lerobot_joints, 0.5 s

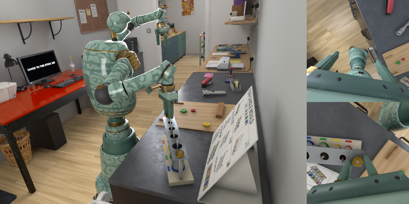R joints 118 140 -94 125 133 -136 -140, 125 -566 136, -1 0 -100, 8 100 0, 38. L joints 135 24 -101 85 165 -121 102, 474 110 368, 0 0 -100, 0 -100 0, 110. Torso joints 307. Base. Camera -294 -1334 569, 38 84 -38, 89 -44 -8
{"right_j1.pos": 118.3, "right_j2.pos": 139.8, "right_j3.pos": -94.2, "right_j4.pos": 125.3, "right_j5.pos": 133.0, "right_j6.pos": -135.7, "right_j7.pos": -140.0, "right_grip.pos": 35, "left_j1.pos": 135.3, "left_j2.pos": 24.4, "left_j3.pos": -100.5, "left_j4.pos": 85.4, "left_j5.pos": 164.7, "left_j6.pos": -121.4, "left_j7.pos": 102.1, "left_grip.pos": 100, "t1.pos": 307.3, "forward.pos": 0.0, "left.pos": 0.0, "turn_left.pos": 0.0}

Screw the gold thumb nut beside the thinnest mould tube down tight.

{"right_j1.pos": 117.1, "right_j2.pos": 139.8, "right_j3.pos": -94.5, "right_j4.pos": 125.3, "right_j5.pos": 131.8, "right_j6.pos": -133.5, "right_j7.pos": -129.3, "right_grip.pos": 0, "left_j1.pos": 134.9, "left_j2.pos": 24.5, "left_j3.pos": -100.5, "left_j4.pos": 85.6, "left_j5.pos": 164.2, "left_j6.pos": -121.2, "left_j7.pos": 102.0, "left_grip.pos": 100, "t1.pos": 309.7, "forward.pos": -0.1, "left.pos": 0.0, "turn_left.pos": 0.0}
